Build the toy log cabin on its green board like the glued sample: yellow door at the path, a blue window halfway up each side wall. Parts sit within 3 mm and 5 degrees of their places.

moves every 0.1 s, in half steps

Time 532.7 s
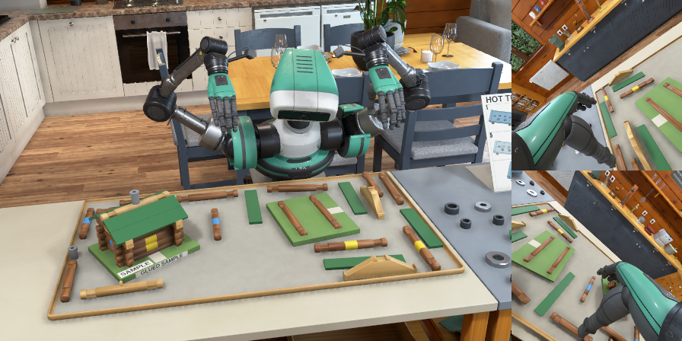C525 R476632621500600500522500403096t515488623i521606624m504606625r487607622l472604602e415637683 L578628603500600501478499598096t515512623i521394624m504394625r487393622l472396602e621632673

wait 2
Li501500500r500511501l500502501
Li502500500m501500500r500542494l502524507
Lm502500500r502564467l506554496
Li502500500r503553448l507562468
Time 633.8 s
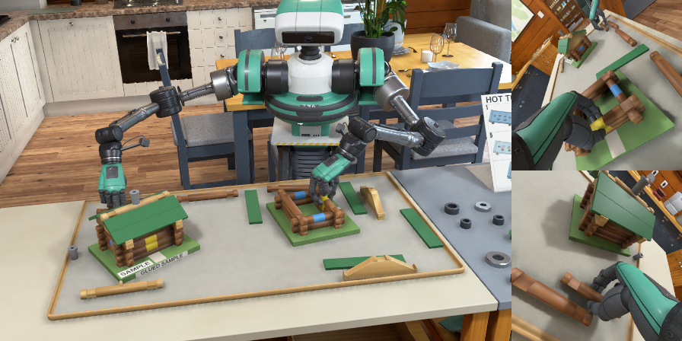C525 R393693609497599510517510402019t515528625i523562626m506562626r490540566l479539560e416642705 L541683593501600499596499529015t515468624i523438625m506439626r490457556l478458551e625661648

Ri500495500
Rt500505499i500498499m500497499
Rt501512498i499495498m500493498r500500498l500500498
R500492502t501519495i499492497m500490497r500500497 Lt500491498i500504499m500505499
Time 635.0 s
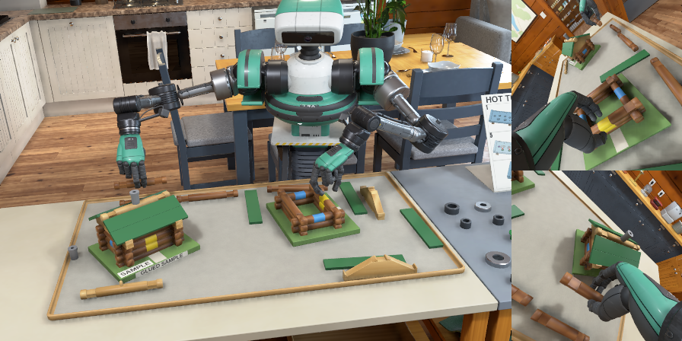C525 R413667603497599510518510402015t515531624i524560625m506561625r490540559l479540554e416639703 L544674593501600499595499530029t515475624i523431625m506431625r490459559l478459553e626658647

R589432476500498500500r500501498l500501498e509494464 L575466511500486500500t500502500i500498500m500498500l500501503
R595442475 L589484512500484500500r500500503
R601458474500496498500 L595494513502484500500r500500502l500500502
R605478471r500501499l500501499 L593502514502484500500r500500502
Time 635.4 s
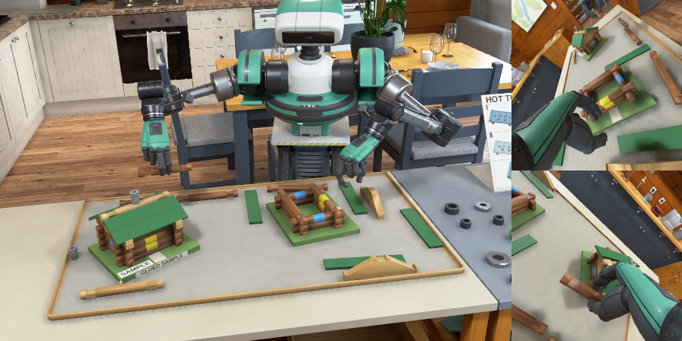C525 R433656598497600509520510403015t515531624i524560625m506561625r490541557l478541552e418639694 L563670596501600499591499541032t515477624i523430625m506430625r490460563l478460557e639656654

R607488471 L593508514502484500500r500500502
R611496470500498500500 L587514513500486500500r500500502l500500502
R611504470498496500500r499501499l500500499 L577516510500488500500r500500502
R611510470 L556520509502490500500
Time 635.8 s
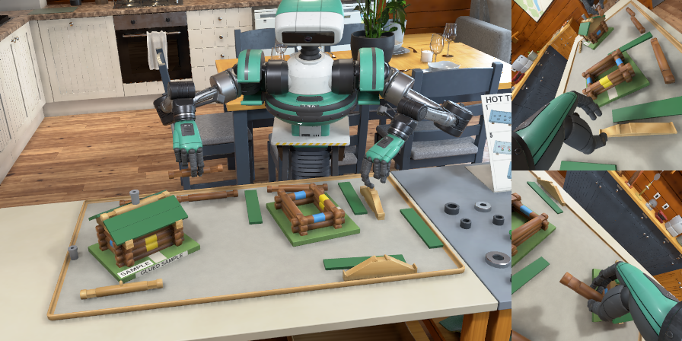C525 R456656592497600509522509403015t515531624i524560625m506561625r490542556l478542551e424642684 L580673598501600499587499550032t515477624i523430625m506430625r490460566l478460559e652654666

R609512471498496498500 L535524505502492500500l501501501
R609514471e538508447 L516520501
R609516471
R609516471500498500500
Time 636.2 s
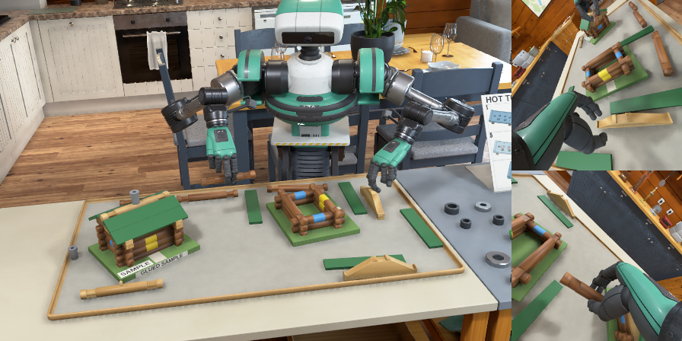C525 R478659586498600509523509403015t515531624i524560625m506561625r490542556l478542551e432644672 L583677599501600500585499552032t515477624i523430625m506430625r490460566l479461560e655653670

R609518471500496500500
R607520473
R607520473498498500500
R607520471498498498500
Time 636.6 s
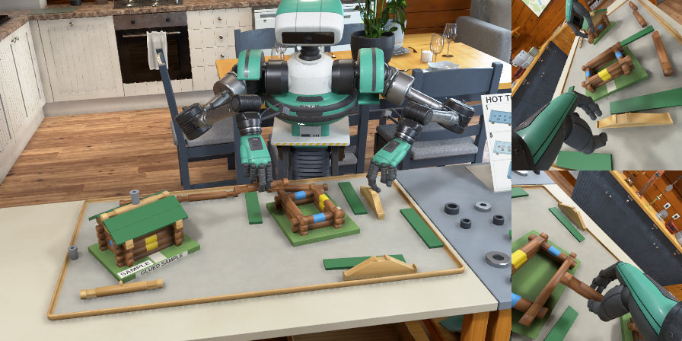C525 R501663580497600509526509404015t515531624i524560625m506561625r490542556l478542551e444646661 L583677599501600500585499552032t515477624i523430625m506430625r490460566l479461560e655653670

R607522471498496498500
R607524471e571496461
R607524473498498500500
R601522474498498500500
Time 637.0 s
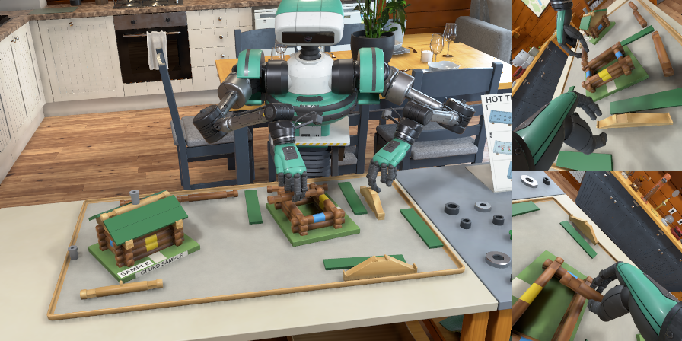C525 R523668574498600509528509404015t515531624i524560625m506561625r490542556l478542551e460645653 L583677599501600500585499552032t515477624i523430625m506430625r490460566l479461560e655653670

R590524478
R566522482498498498500
R541526490
R517522495
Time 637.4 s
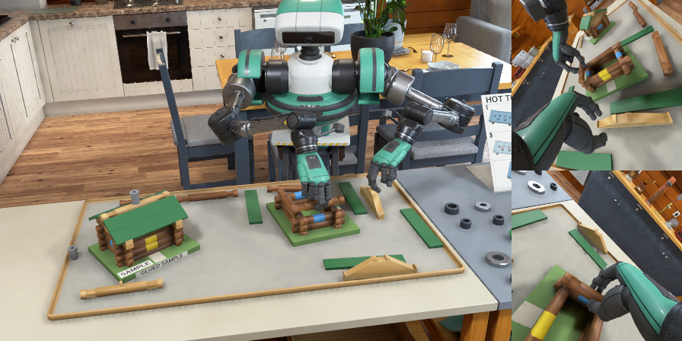C525 R536674571498600508529509405015t515531624i524560625m506561625r490542556l478542551e472645649 L583677599501600500585499552032t515477624i523430625m506430625r490460566l479461560e655653670

R506512499
R500502500498500500500
hold
hold
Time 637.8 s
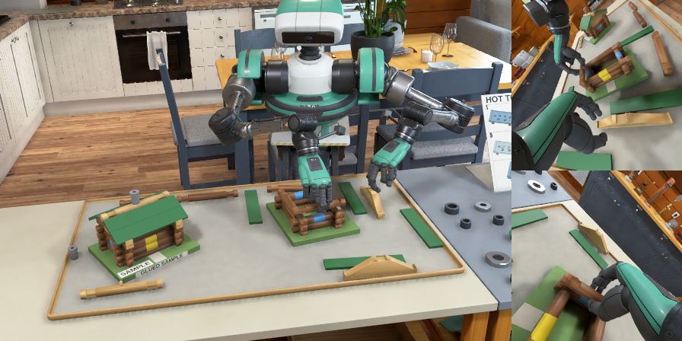C525 R536675571498600507529508405015t515531624i524560625m506561625r490542556l478542551e472646649 L583677599501600500585499552032t515477624i523430625m506430625r490460566l479461560e655653670

R498498502498500500500
R497498507496498501500
R497502507
R498506502
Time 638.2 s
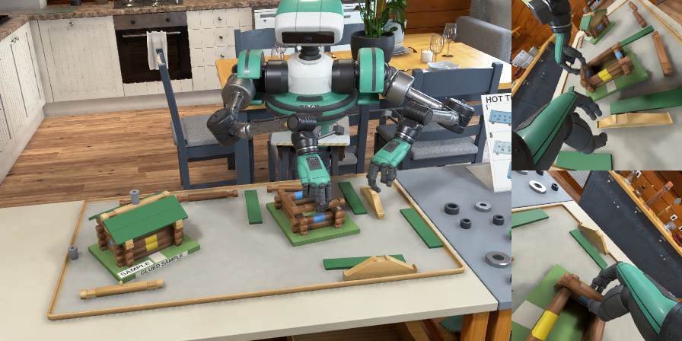C525 R535675572497600506530506405015t515531624i524560625m506561625r490542556l478542551e471647650 L583677599501600500585499552032t515477624i523430625m506430625r490460566l479461560e655653670

R500508500
R500508500
R500510500
R500510500
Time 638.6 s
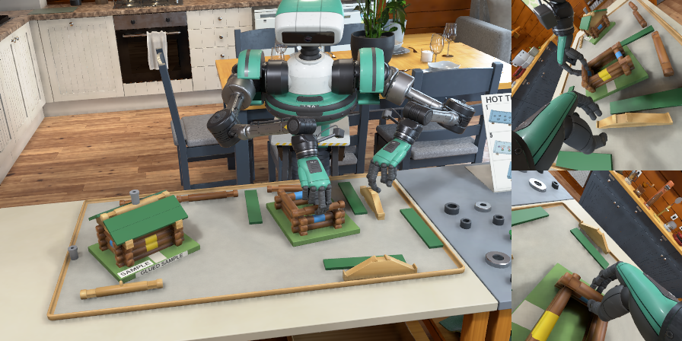C525 R536677571497600506530506405015t515531624i524560625m506561625r490542556l478542551e471648650 L583677599501600500585499552032t515477624i523430625m506430625r490460566l479461560e655653670

R500510500500502500500
R500508502
hold
hold
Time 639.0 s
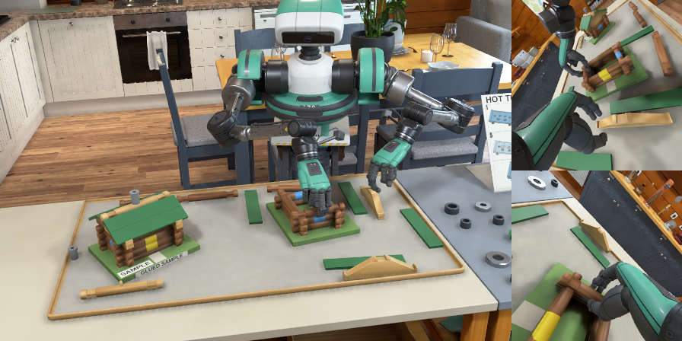C525 R536678571498600506529506404015t515531624i524560625m506561625r490542556l478542551e471649650 L583677599501600500585499552032t515477624i523430625m506430625r490460566l479461560e655653670

R500500500
hold
Rt501514496i499493498m500493497
Rt500505499i499498499m500497499
Rt500499500i500501500m500501500
R500498500t500499500i500501500m500501500
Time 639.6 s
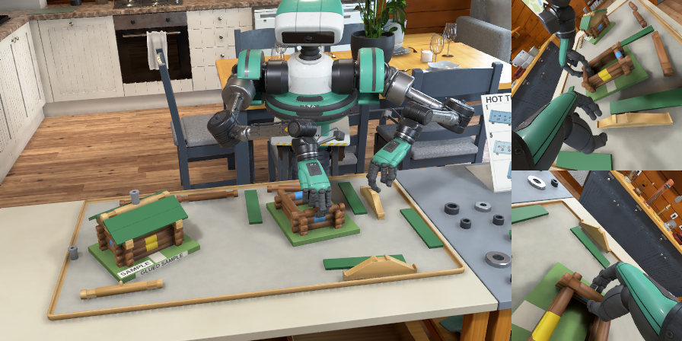C525 R536678571498600506529506404018t515529624i524561625m506562625r490542556l478542551e471649650 L583677599501600500585499552032t515477624i523430625m506430625r490460566l479461560e655653670

R500492500t500498500i500502500m500502500
R498476502t500498500i500502500m500502500
R495460505t500495500i500507500m500507500r500499501l500499501
R470452513i500507500r501497503
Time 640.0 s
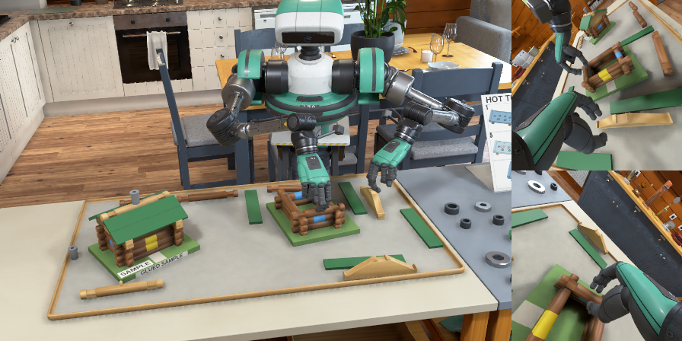C525 R535673572498600506529506404025t515525624i524566626m506566625r490542557l478541551e470647650 L583677599501600500585499552032t515477624i523430625m506430625r490460566l479461560e655653670

R443454523500502498500t500498500r500498506l501498505e445488513
R416464531r500499505l501499504e421496527
R399474538500502500500l501499506
R391488543500502500500r500500502
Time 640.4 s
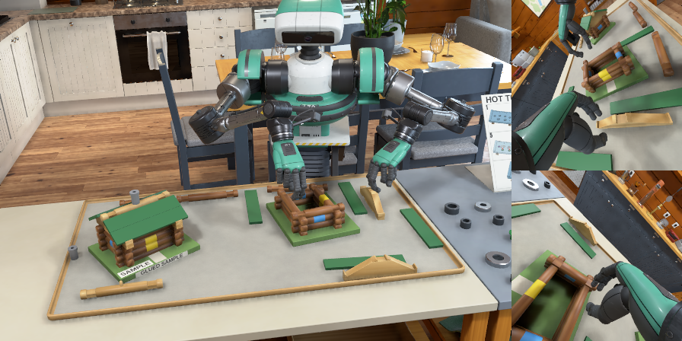C525 R517666579498600504527505404030t515524624i524570625m507569625r490540562l478539557e456646655 L583677599501600500585499552032t515477624i523430625m506430625r490460566l479461560e655653670

R391498543498504500500r500500502l501499504
R391506543r500500502l500500502
R389506544500502500500r500500502
R390508546500502498500r500500502
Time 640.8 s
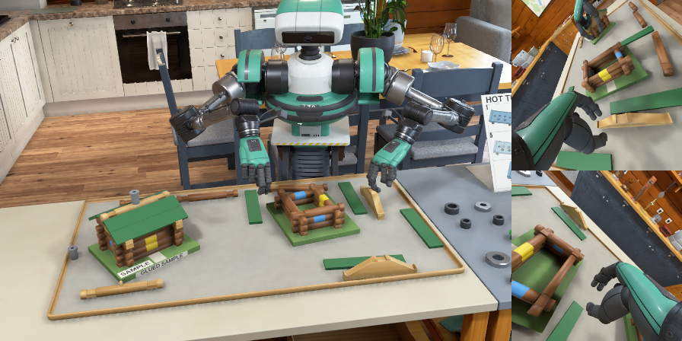C525 R494667588498600502525503403030t515524624i524570625m507569625r490540565l478539559e439649667 L583677599501600500585499552032t515477624i523430625m506430625r490460566l479461560e655653670

R392510545e428494580
R391512543500502500500e432486584
R391512543500504500500
R391514543
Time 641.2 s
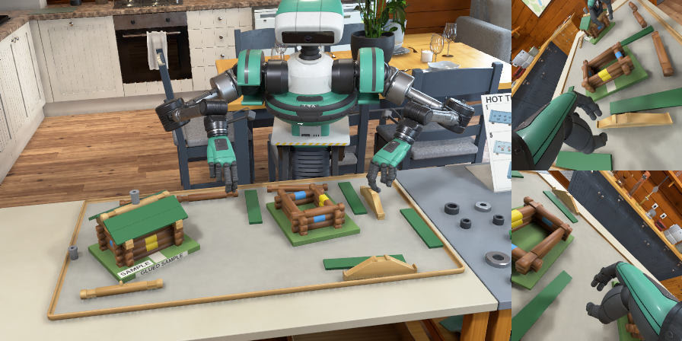C525 R472670597499600501523502403030t515524624i524570625m507569625r490540566l478539559e424647685 L583677599501600500585499552032t515477624i523430625m506430625r490460566l479461560e655653670

R393514543500502500500
R393518541500502500500
R393518543500504498500
R393520543
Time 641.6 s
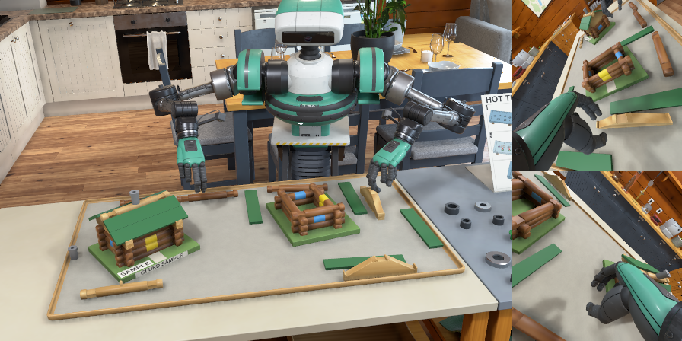C525 R450673605499600501521501402030t515524624i524570625m506569625r490540566l478539559e416641704 L583677599501600500585499552032t515477624i523430625m506430625r490460566l479461560e655653670

R393522543498502500500
R393524541498502500500
R395524541
R395524543500504498500
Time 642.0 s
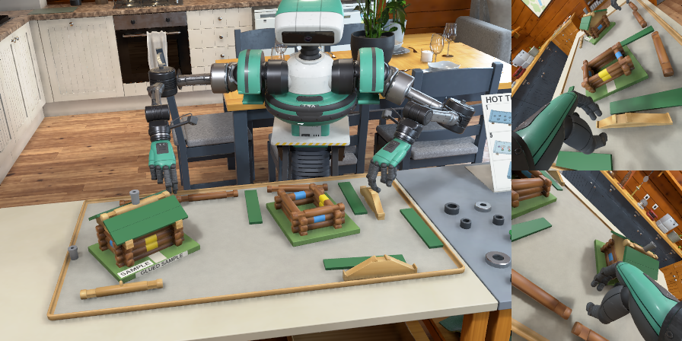C525 R428678613500600500520500402030t515524624i524570625m506569625r490540566l478539559e413628719 L583677599501600500585499552032t515477624i523430625m506430625r490460566l479461560e655653670

R397526542
R407524537498504500500
R422524530
R447526521
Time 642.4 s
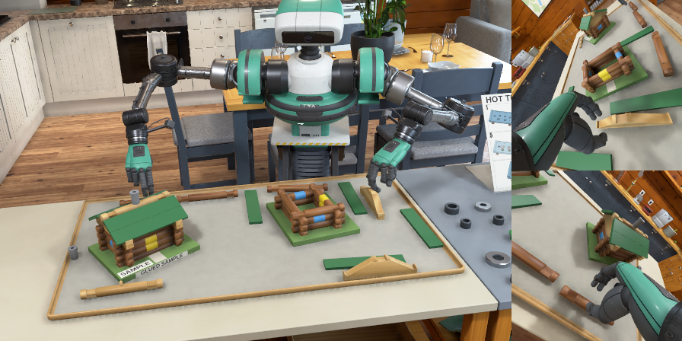C525 R410684620500600499518499402030t515524624i524570626m506569625r490540566l478539559e414620726 L583677599501600500585499552032t515477624i523430625m506430625r490460566l479461560e655653670

R468528513
R487518506
hold
hold
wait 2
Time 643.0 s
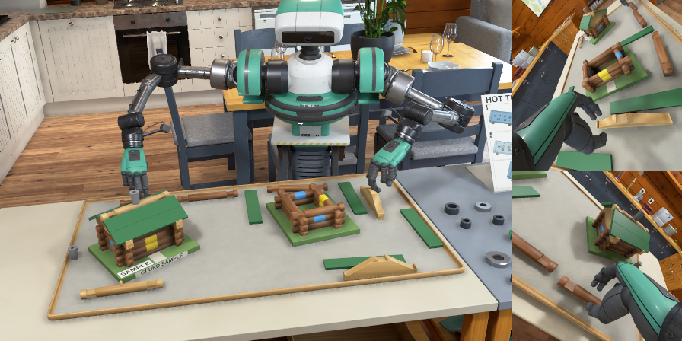C525 R407687621500600499518499402030t515524624i524570625m506569625r490540566l478539559e414620726 L583677599501600500585499552032t515477624i523430625m506430625r490460566l479461560e655653670

R502500500
hold
hold
R500500500
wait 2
R500512500
R500522500
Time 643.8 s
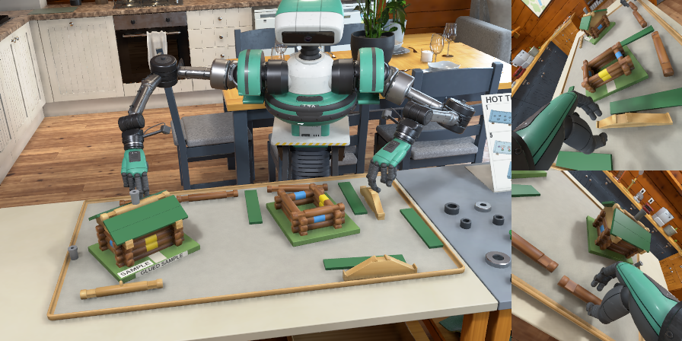C525 R408689621500600499518499402030t515524624i524570625m506569625r490540566l478539559e414621726 L583677599501600500585499552032t515477624i523430625m506430625r490460566l479461560e655653670

R498528500
R498522498t500503500i500497500m500497500
R500514500t500505500i500495500m500495500
R502508500i500495500m500495500
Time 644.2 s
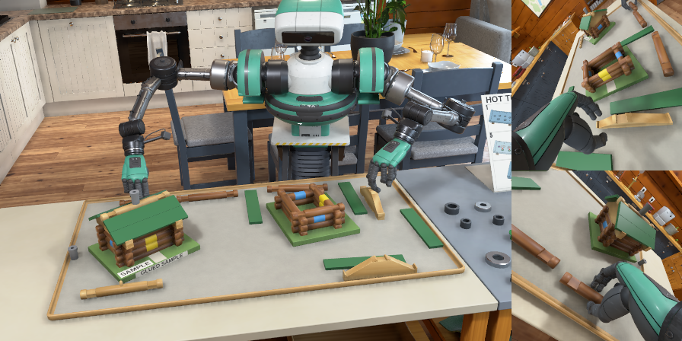C525 R407693621500600499518499402023t515528624i524566626m506566625r490540566l478539559e414622725 L583677599501600500585499552032t515477624i523430625m506430625r490460566l479461560e655653670

Rt500504500i500494500m500495500
R500502500t500504500i500494500m500495500
Rt500504500i500494500m500495500
Rt499500500i500498500m500499500
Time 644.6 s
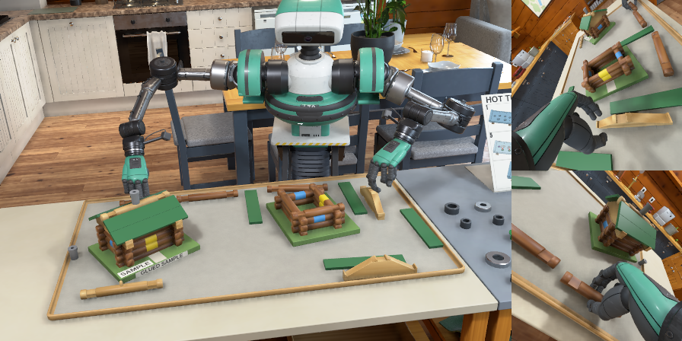C525 R407693621500600499518499402017t515530625i524562626m507562626r490540566l478539559e414622725 L583677599501600500585499552032t515477624i523430625m506430625r490460566l479461560e655653670

Rt500507498i499496498m500497498r500500499l501500499
R500500502t501514495i498493497m499494497r500500497l501500497
R500496502t502520493i498491496m499492496
R500488500t502518494r500500497
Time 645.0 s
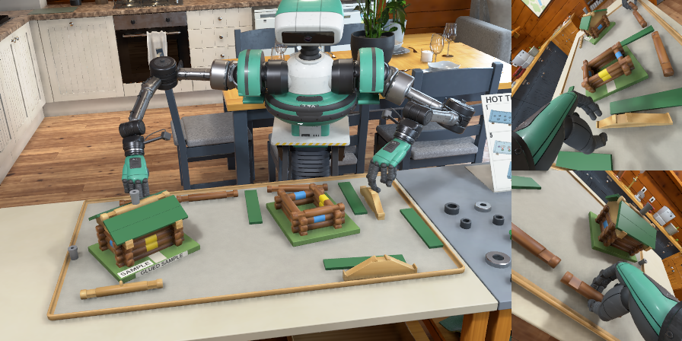C525 R407693621500600499518499402015t515531624i524561625m506561625r490540563l479539557e414622725 L583677599501600500585499552032t515477624i523430625m506430625r490460566l479461560e655653670

R500474500i499490497m500491496r500500497l501500498
R504462499l501501498
R524450496r500500497l501501498
R547446493t502518494m499492497r500501497l500500498
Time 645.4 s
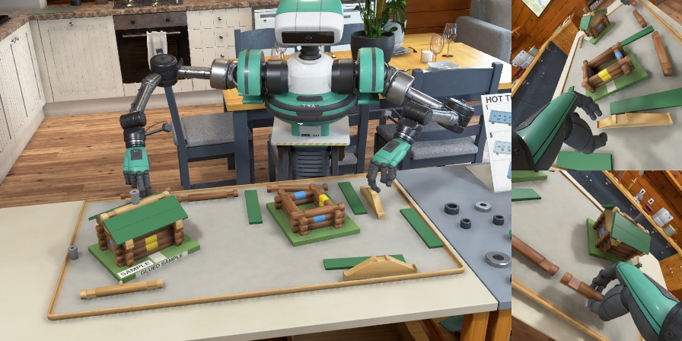C525 R410685621500600499518499402015t515531624i524561625m507561625r490540560l479540555e414620726 L583677599501600500585499552032t515477624i523430625m506430625r490460566l479461560e655653670

R577454488500498500500
R597464487500496498500r500501497l500500498
R607472485500496498500
R607474485500496500500
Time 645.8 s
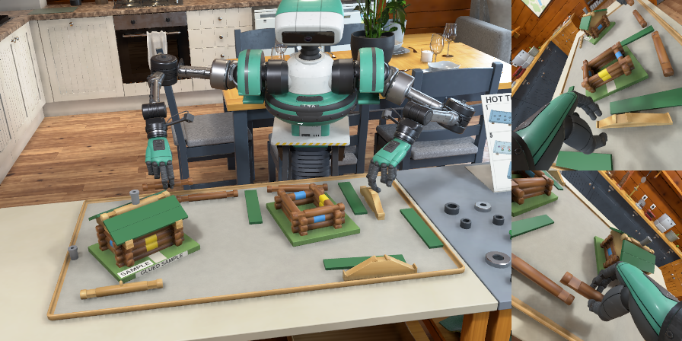C525 R430677618500600499520499402015t515531624i524561625m506561625r490541557l479540552e414620726 L583677599501600500585499552032t515477624i523430625m506430625r490460566l479461560e655653670

R607474483500496500500r500501499l500501499
R609474483500496498500
R609476483500496498500
R609478485500496500500r499501499l500501499e503564441
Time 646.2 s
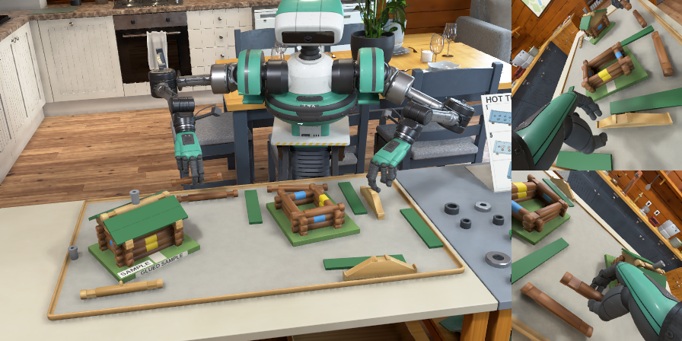C525 R453672615500600499523499403015t515531624i524561625m506561625r490542556l478541552e413629718 L583677599501600500585499552032t515477624i523430625m506430625r490460566l479461560e655653670

R609480485500496500500e510566432
R609482485500496500500e518562420
R609486485500496500500e525560415
R609488483500496500500e534554410
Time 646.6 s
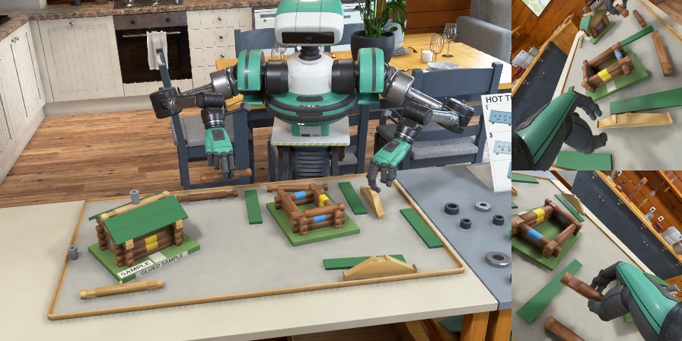C525 R475669612500600499525499403015t515531624i524561625m506561625r490542556l478542551e416642702 L583677599501600500585499552032t515477624i523430625m506430625r490460566l479461560e655653670

R611488483500496500500e542546406
R611490485500496500500
R611496485500496500500
R609498485500496500500
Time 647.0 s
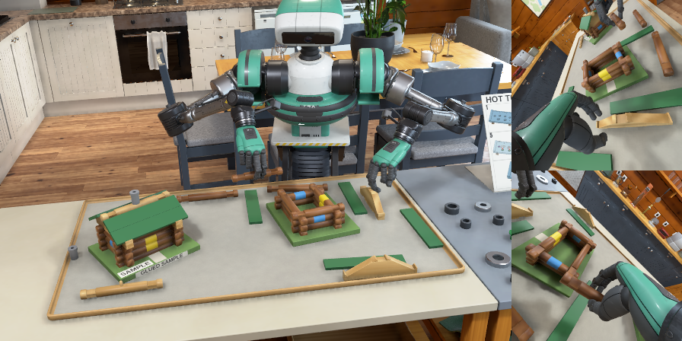C525 R498667608500600499528499404015t515531624i524561625m506561625r490542556l478542551e427651683 L583677599501600500585499552032t515477624i523430625m506430625r490460566l479461560e655653670

R609504485500496500500
R607512485498496500500
R597518487
R581520489500498498500
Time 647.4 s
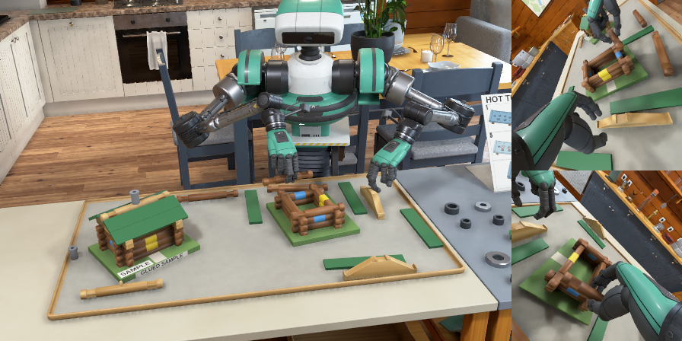C525 R519670605500600499530499405015t515531624i524561625m506561625r490542556l478542551e441655668 L583677599501600500585499552032t515477624i523430625m506430625r490460566l479461560e655653670

R554522494500498498500
R530524497t503518495i498490497r500501500
R512516498
R504506499
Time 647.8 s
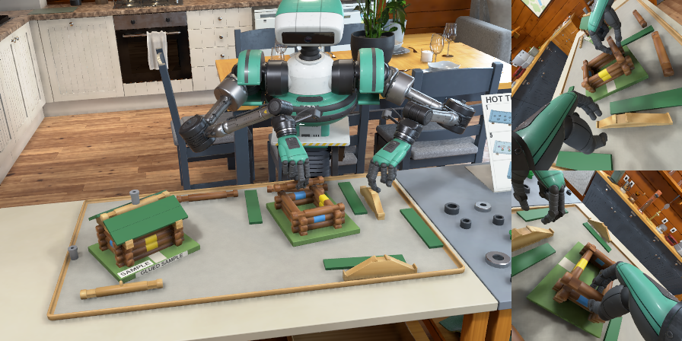C525 R525674605501600499531499405015t515531624i524561626m506561625r490543556l478542551e446658665 L583677599501600500585499552032t515477624i523430625m506430625r490460566l479461560e655653670

hold
hold
R501502504
R501506506
R501508504
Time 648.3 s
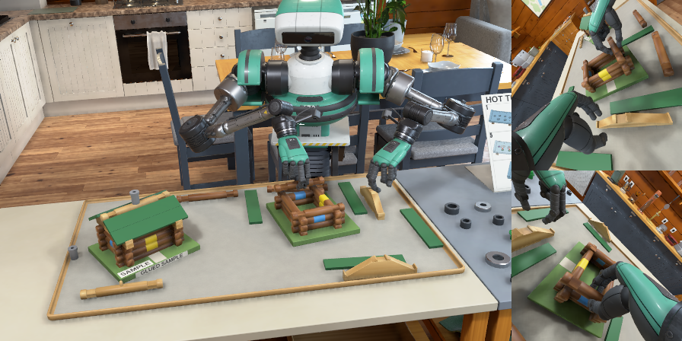C525 R525674605501600499531499405015t515531624i524561626m506561625r490543556l478542551e446658665 L583677599501600500585499552032t515477624i523430625m506430625r490460566l479461560e655653670

R500506502
R500506500500502500500
R500508500
R500510500
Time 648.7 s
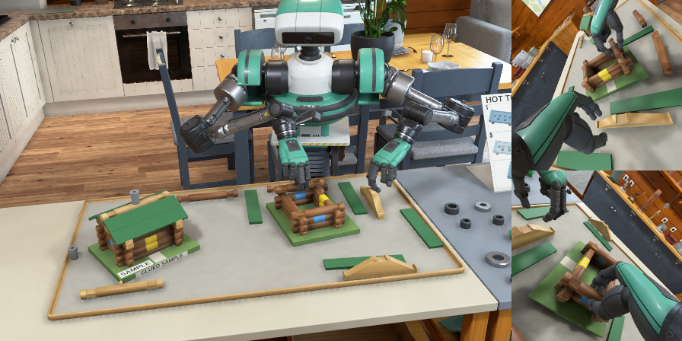C525 R525676605501600499530499405015t515531624i524561626m506561625r490543556l478542551e446659666 L583677599501600500585499552032t515477624i523430625m506430625r490460566l479461560e655653670

R500512502e495498505
R500512502
R500508502
hold
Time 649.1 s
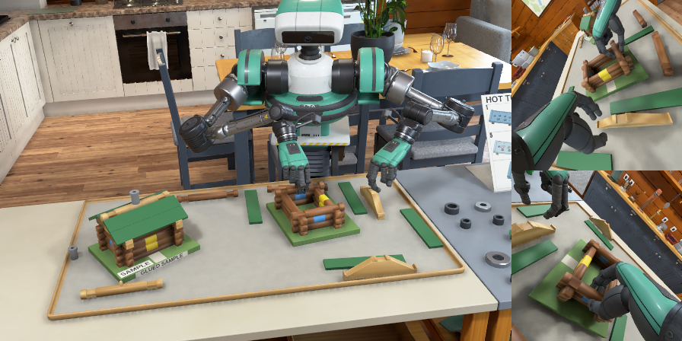C525 R525679605501600499530499405015t515531624i524561626m506561625r490543556l478542551e445659667 L583677599501600500585499552032t515477624i523430625m506430625r490460566l479461560e655653670

hold
R500500500
hold
Le504490501
Le512474502
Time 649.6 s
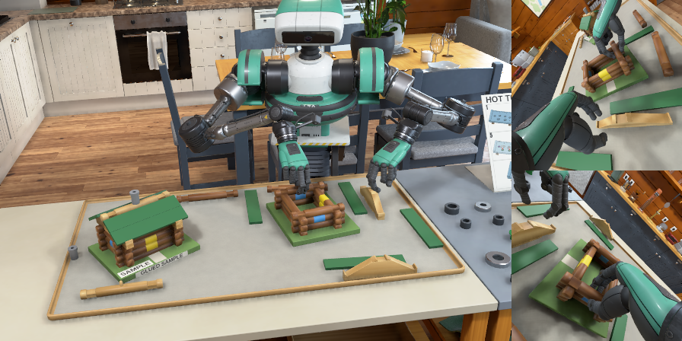C525 R525679605501600499530499405015t515531624i524561626m506561625r490543556l478542551e445659667 L583677599501600500585499552032t515477624i523430625m506430625r490460566l479461560e655652670

Le516460501
Le517456503
Le515456504
Le512458502
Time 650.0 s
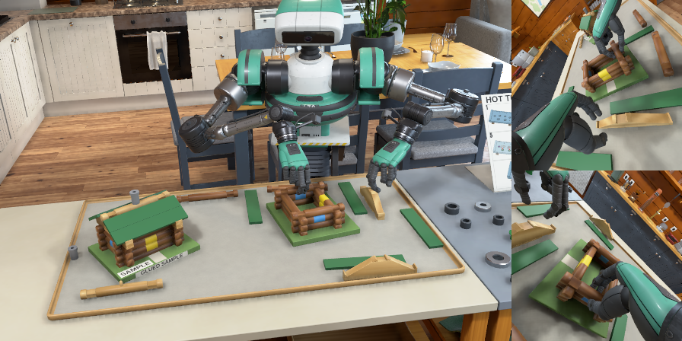C525 R525679605501600499530499405015t515531624i524561626m506561625r490543556l478542551e445659667 L583677599501600500585499552032t515477624i523430625m506430625r490460566l479461560e658644671

Le510464502
Le509466503
Le507468503
Le504470501
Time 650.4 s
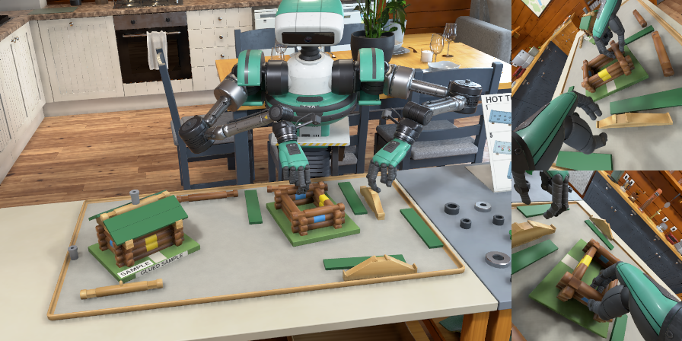C525 R525679605501600499530499405015t515531624i524561626m506561625r490543556l478542551e445659666 L583677599501600500585499552032t515477624i523430625m506430625r490460566l479461560e660636671

hold
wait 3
Rt502512496i498493497m500495498
R500502500t500503499i500498499m500499499
Rt500499500i500501500m500501500
